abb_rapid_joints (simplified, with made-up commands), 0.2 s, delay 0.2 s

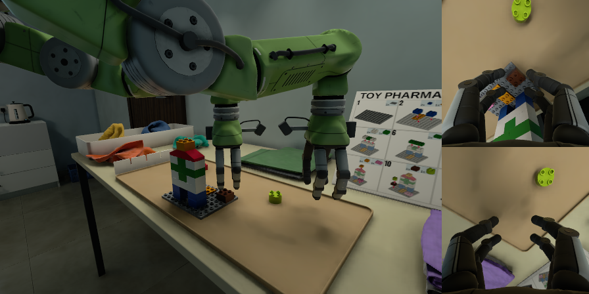R joints 9 5 46 48 138 122 88, 550 -273 837, 0 0 -100, 75 66 0, 54, tips 18 -35 146, 18 35 146, -18 35 146, -18 -35 146. L joints -38 0 57 35 37 -113 124, 455 -88 825, 1 0 -100, -65 -76 0, 35, tips 19 25 146, 18 -25 146, -18 -25 146, -18 25 147. Torso joints 741. Base. Camera 118 -455 1031, 63 74 -24, 75 -66 -3
T_ROB_R: MoveAbsJ [9.0,4.8,45.5,48.4,137.6,122.1,87.7], v10, fine, tool0;
T_ROB_R: g_MoveTo 54.3;
T_ROB_R: Set_thumb [18.4,-35.4,146.5];
T_ROB_R: Set_index [18.4,35.0,146.4];
T_ROB_R: Set_middle [-18.4,34.9,146.1];
T_ROB_R: Set_ring [-18.4,-34.7,146.3];
T_ROB_L: MoveAbsJ [-37.5,0.1,57.3,35.3,36.7,-112.9,123.7], v10, fine, tool0;
T_ROB_L: g_MoveTo 34.7;
T_ROB_L: Set_thumb [18.6,25.4,146.4];
T_ROB_L: Set_index [18.4,-25.3,146.5];
T_ROB_L: Set_middle [-18.4,-24.8,146.3];
T_ROB_L: Set_ring [-18.4,24.9,146.6];
Set_torso [740.7];
Set_base [0.0,0.0,0.0];

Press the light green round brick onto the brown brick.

T_ROB_R: MoveAbsJ [5.7,5.8,44.5,47.7,138.3,123.8,90.2], v150, fine, tool0;
T_ROB_R: g_MoveTo 53.5;
T_ROB_R: Set_thumb [18.5,-35.1,146.4];
T_ROB_R: Set_index [18.4,34.6,146.3];
T_ROB_R: Set_middle [-18.4,35.3,146.2];
T_ROB_R: Set_ring [-18.4,-34.8,146.2];
T_ROB_L: MoveAbsJ [-34.6,-4.9,72.6,34.0,45.2,-127.1,132.2], v400, fine, tool0;
T_ROB_L: g_MoveTo 32.8;
T_ROB_L: Set_thumb [18.1,24.2,146.6];
T_ROB_L: Set_index [18.4,-24.6,147.2];
T_ROB_L: Set_middle [-18.4,-24.2,147.0];
T_ROB_L: Set_ring [-18.4,23.9,146.6];
Set_base [-0.1,0.1,0.0];
